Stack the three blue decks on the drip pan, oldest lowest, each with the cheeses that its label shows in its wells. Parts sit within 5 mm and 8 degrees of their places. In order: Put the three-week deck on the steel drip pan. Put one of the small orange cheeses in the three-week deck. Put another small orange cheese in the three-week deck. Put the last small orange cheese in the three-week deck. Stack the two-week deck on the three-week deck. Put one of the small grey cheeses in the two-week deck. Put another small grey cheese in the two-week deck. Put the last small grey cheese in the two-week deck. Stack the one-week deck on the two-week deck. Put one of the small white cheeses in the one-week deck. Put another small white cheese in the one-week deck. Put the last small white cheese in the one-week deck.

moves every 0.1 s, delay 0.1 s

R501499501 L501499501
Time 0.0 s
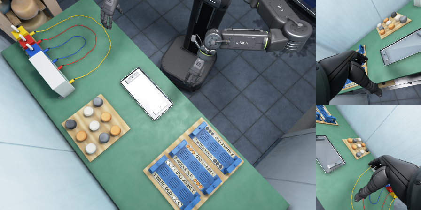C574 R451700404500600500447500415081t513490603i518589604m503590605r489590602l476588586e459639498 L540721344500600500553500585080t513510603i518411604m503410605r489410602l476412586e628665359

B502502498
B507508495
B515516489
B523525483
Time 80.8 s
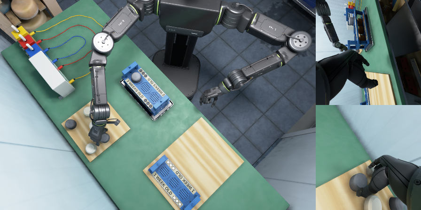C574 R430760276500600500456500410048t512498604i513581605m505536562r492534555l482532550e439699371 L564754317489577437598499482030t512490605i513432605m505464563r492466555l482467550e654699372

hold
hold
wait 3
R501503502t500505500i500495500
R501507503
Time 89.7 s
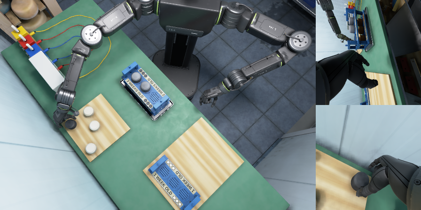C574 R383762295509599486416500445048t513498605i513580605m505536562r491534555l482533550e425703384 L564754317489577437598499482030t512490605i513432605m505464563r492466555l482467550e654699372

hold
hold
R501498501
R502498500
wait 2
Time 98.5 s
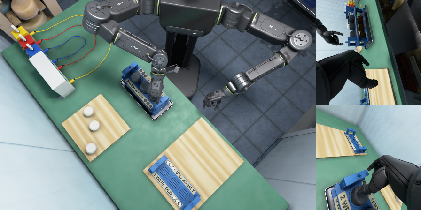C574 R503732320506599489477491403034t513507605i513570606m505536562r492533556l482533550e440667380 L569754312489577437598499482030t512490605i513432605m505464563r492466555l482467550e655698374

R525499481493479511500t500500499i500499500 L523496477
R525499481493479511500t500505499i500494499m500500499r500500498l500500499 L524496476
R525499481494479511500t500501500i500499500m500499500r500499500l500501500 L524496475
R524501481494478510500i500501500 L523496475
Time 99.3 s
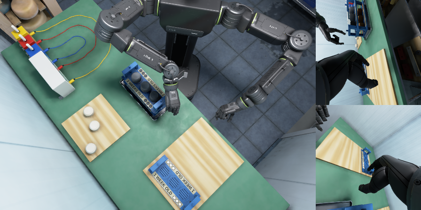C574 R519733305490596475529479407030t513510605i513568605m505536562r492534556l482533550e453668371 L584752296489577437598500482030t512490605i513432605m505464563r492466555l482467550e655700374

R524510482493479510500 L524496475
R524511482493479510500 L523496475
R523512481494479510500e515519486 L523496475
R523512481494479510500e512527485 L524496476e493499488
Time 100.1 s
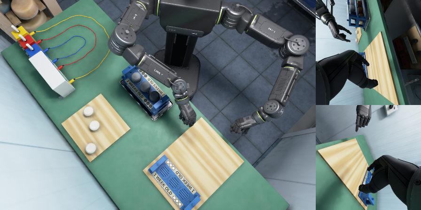C574 R535740291483588456574482435030t513510605i513568605m505537562r492534556l482532550e465678362 L600750278489577437598500482030t512490605i513432605m505464563r492466555l482467550e651700368

R523511482493478511500e523518490 L522496478
R523512482494479510500e525517491 L519497481
R523512481494479510500e526521491 L516496483
R522511482494480510500e527520492 L513497487
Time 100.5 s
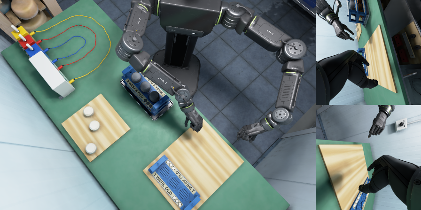C574 R543744284484583447589489456030t513510605i513568605m505537562r492534556l482532550e472683358 L607749270489577437598500482030t512490605i513432605m505464563r492466555l482467550e648701363

R521510483494480509500e526524492 L510498490
R517508487495484507500e519523495 L507498494e493506492
R512505491496488505500e513521496 L504498496e496508494
Re507514498 Le496507496
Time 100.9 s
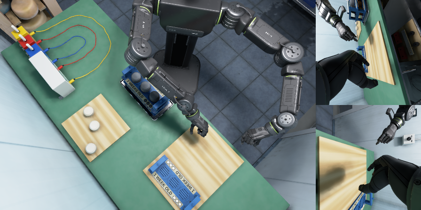C574 R550748277488578439597497477030t513510605i513568605m505537562r492534556l482532550e479690356 L611749266489577437598500482030t512490605i513432605m505464563r492466555l482467550e645702360

R502500499498497502500
hold
hold
hold
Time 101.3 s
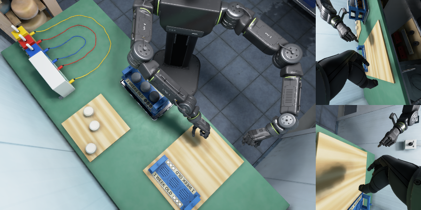C574 R552749276489577437598499483030t513510605i513568605m505537562r492534556l482532550e481693355 L612749265489577437598500482030t512490605i513432605m505464563r492466555l482467550e645703360

hold
hold
R498500503
hold
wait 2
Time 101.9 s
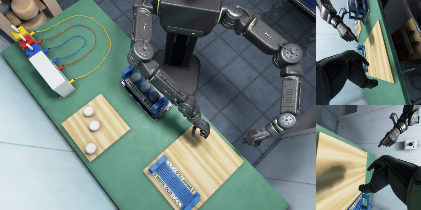C574 R551749276489576436598500483030t513510605i513568605m505537562r492534556l482532550e481693355 L612749265489577437598499482030t512490605i513432605m505464563r492466555l482467550e645703360

hold
B501502498
B503508490
L499499501500500501500 B506518479
B510528467
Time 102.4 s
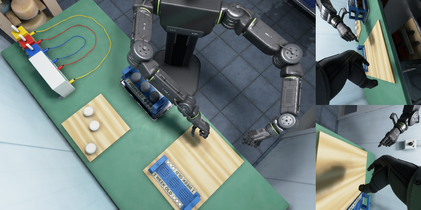C574 R550748275488576436598500482030t513510605i513568605m505537562r492534556l482532550e481693355 L611748264489577437598499481030t512490605i513432605m505464563r492466555l482467550e645703358

B514536457
L501501500500500500500 B517543448
B519549440
L499499501 B522554434
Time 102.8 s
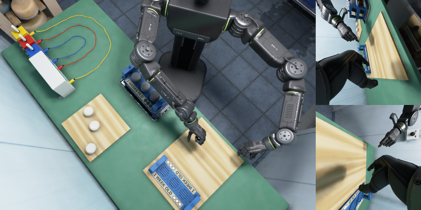C574 R544749267481576438595500470030t513510605i513568605m505537562r492534556l482532550e485693355 L603749249481577439595500470030t512490605i513432605m505464563r492466555l482467550e647704338

B524557429
B525559427
L499499501 B525560426
B525560427
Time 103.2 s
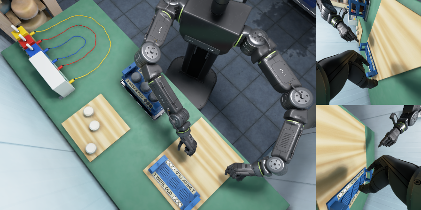C574 R532749257471576443589500454030t513510605i513568605m505537562r492534556l482532550e489693353 L587749229470577443589500454030t512490605i513432605m505464563r492466555l482467550e645704305

B524557430
B522553435
B519547442
B516541449
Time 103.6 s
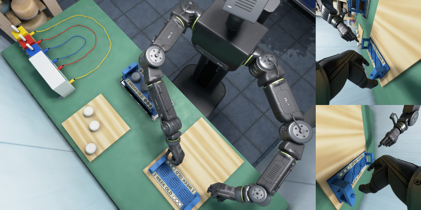C574 R515749246458576451576500435030t513510605i513568605m505537562r492534556l482532550e494693351 L561749206458577451576500435030t512490605i513432605m505464563r492466555l482467550e637703271

B513534459
B509525469
B506516481
B502507491
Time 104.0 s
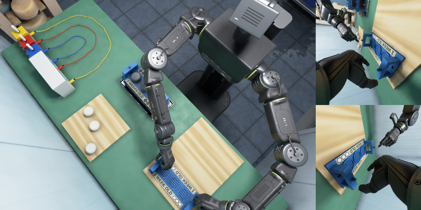C574 R504749242452576457567500426030t513510605i513568605m505537562r492534556l482532550e496693349 L545749197452577457567500426030t512490605i513432605m505464563r492466555l482467550e629703252

hold
hold
hold
hold
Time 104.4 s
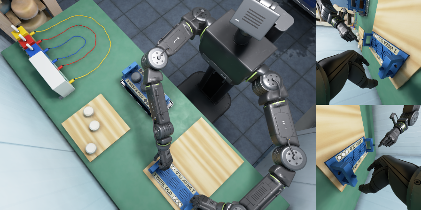C574 R502748243452576457566500425030t513510605i513568605m505537562r492534556l482532550e497692349 L543748197452577457566500425030t512490605i513432605m505464563r492466555l482467550e628703250

hold
hold
hold
hold
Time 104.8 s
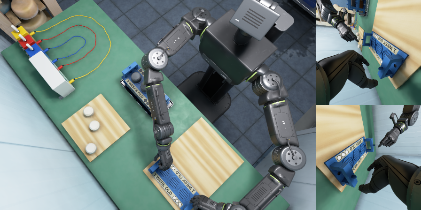C574 R502749242452576457566500425030t513510605i513568605m505537562r492534556l482532550e497693349 L543749196452577458566500425030t512490605i513432605m505464563r492466555l482467550e628703250

hold
hold
R500505502t500505500i500495500 L499505502t500495500i500505500
R499512503e499513499 L498511503
R497523503t500505500i500495500e498524499 L496522503t500495500i500505500
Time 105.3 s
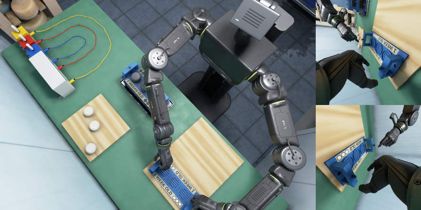C574 R502749243452576457566500425029t513511605i513568606m505537562r492534556l482532550e497693349 L543749197452577458566500425029t512489605i513432605m505464563r492466555l482467550e628704250

R496530503t500504500i500495500e497532500 L496530503t500496500i500505500
R497530503t500504500i500494500 L496531503t500496500i500505500
R498524503t500504500i500494500e501524499 L498525503t500496500i500505500e494516501
R500514503t500505500i500494500e501517498 L500514503t500496500i500505500
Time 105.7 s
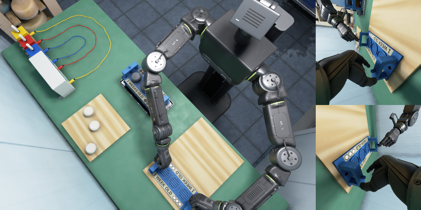C574 R501756243452577457566500425021t513516605i513562606m505537562r492534556l482532550e496701349 L542756197452577458566500425021t513484605i513438605m505464563r492466555l482467550e625707250

Rt500505500i500494500 Lt500496500i500505500
Rt500505500i500494500 Lt500495500i500505500
Rt500505500i500494500 Lt500495500i500505500
R500499502t501507498i501492497r500500499 L500499501t500495500i500501500
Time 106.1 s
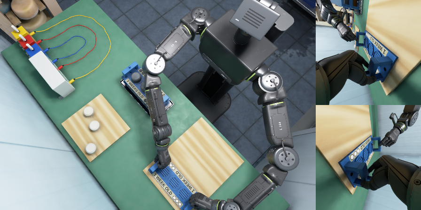C574 R501761243452576457566500425013t513521605i513555606m505537562r492534556l482532550e496705349 L541761197452577458566500425013t513479605i513444606m505464563r492466555l482467550e625710250

Rt502519494i503480492m500500497r500500498l500500498 Lt500494498i501508498
Rt504529487i506471485r500500497l501500498 Lt501482494i503520493m500500498r500500498l500500498
Rt503531486i506470484 Lt503472488i505531485m500500497
Rt503532486i506469484m500500497r500500498l501501498 Lt504470487i506532484r500500497
Rr500500498 Lt504469487i506532484m500500497l500500498
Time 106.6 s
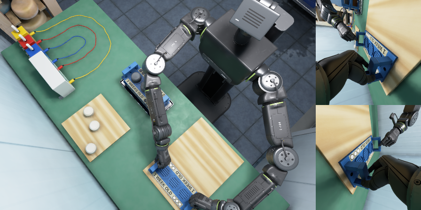C574 R501761243452576457566500425009t513523604i513553605m505537560r492534553l483532548e496705349 L541761197452577458566500425009t513476604i513446605m505464560r492466554l482467549e625710250

Rm500500497r500500498l500500498 Lt503470486m500500497r500500498
Rm500500497r500500498l500500498 Lr500500498l501500498
R500496502 L500496502m500500497r500500498l501500498
R500491502t503531486m500500498r500500498l500500498 L500491502
R500481505m500500498r500500498 L499480505m500500497r500500498l500500498
R499469511 L498468510
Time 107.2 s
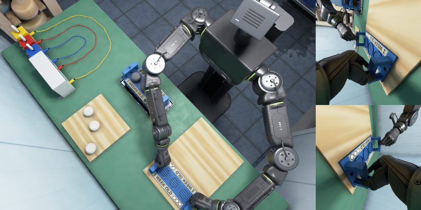C574 R501761243452576457566500425010t513523604i513553605m505537555r492534550l482533545e496704349 L541761197452577458566500425008t513476604i513446605m505463556r492466551l483467546e625710250

R495460522500500500500 L495460521
R490457536m500501499r499501499l500501499 L490457535m500499498r500499498l500499499
R486459547e470467539 L486459546
R484462554 L483461553
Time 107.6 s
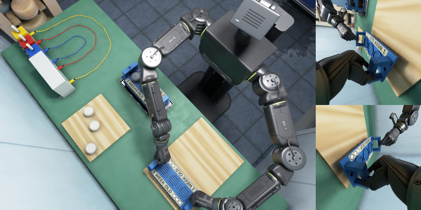C574 R500750248452576457566500425010t513523604i513553605m505538554r492534549l482533544e490697355 L540750202452577458566500425009t513476604i513446605m505463554r492466549l482466544e630705250

R483465557 L483464556e514483504
R483466558r500501499l500501499 L483465558r499499499l500499499e510484503
R483467558 L483466558e505484502
R483467558 L482466558e500485501
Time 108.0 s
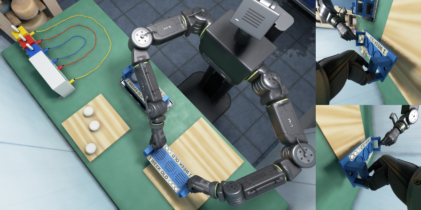C574 R494738265452576457566500425010t513523604i513553605m505538553r491535548l482534543e481687371 L534738219452576457566500425009t513476604i513446605m505462553r492465548l482465543e636699252

R482467559 L482466558e498482501
R482467559 L482467558
R482469560 L482469559
R482473561 L481472560
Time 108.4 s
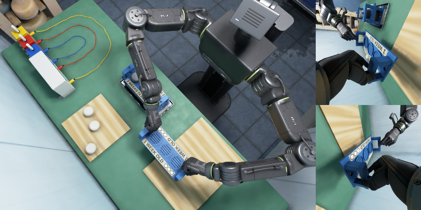C574 R489727284452576457566499425010t513524604i513554605m505538553r491535547l482535543e475681391 L529727238452576457566500425009t513476604i513446605m505462552r491465547l482465543e637694252

R481478562 L481477562
R480483563 L480482563
R480487564e504509565 L480487564e473478500
R480490565e509512565 L480491565
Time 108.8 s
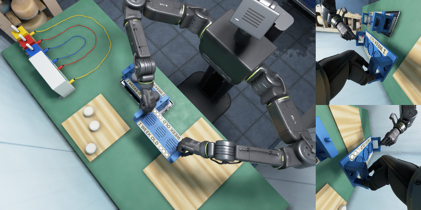C574 R483720304452576457566499425010t513524604i513554605m505538553r491535547l482535543e474681412 L523719258452576457566500425009t513476604i513446605m505462552r491465547l482465543e632688252

R480493565 L480493565
R479496566 L480495566
R479497565 L480497565
R479498565 L480498565
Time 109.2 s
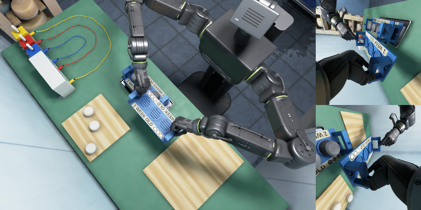C574 R477717325452576457566499425010t513524604i513554605m505538553r491535547l482535543e478686434 L517717279452577457566500425009t513476604i513446605m505462552r491465547l482465543e621681252

R480498565 L480498565
R480498565 L480498565e444481514
R481499562 L482500562e444483518
R483501557 L483502557e447486520
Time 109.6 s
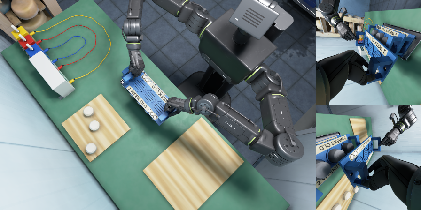C574 R470716346452576457566499425010t513524604i513554605m505538553r491535547l482535543e487696452 L510716300452577457566500425009t513476604i513446605m505462552r491465547l482465543e604675255

R487505546 L487505546
R491508531 L491507531
R496507517 L496507517
R499504507 L499505507
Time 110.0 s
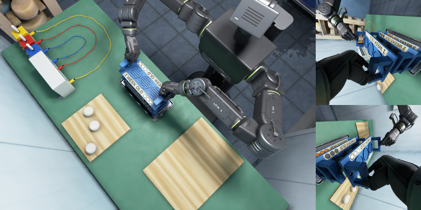C574 R465718362452576457566499425010t513524604i513554605m505538553r491535547l482535543e496703463 L505717316452577457566500425009t513476604i513446605m505462552r491465547l482465543e590671261

R501501502501501500500
hold
hold
hold
